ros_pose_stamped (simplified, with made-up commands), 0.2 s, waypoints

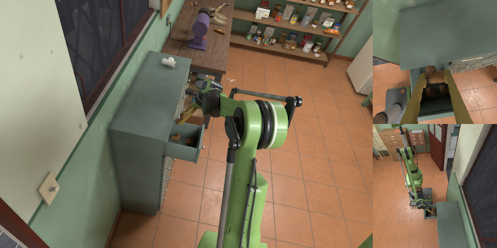R 331 -690 213, 44 0 -90, 2 -100 1, 45. Camera 265 201 1151, 3 -67 -74, -98 -18 12
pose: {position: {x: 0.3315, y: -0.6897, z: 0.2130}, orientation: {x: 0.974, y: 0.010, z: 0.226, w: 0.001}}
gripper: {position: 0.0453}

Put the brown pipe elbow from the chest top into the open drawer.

pose: {position: {x: 0.3208, y: -0.6824, z: 0.1682}, orientation: {x: 0.977, y: 0.010, z: 0.212, w: 0.000}}
gripper: {position: 0.0390}
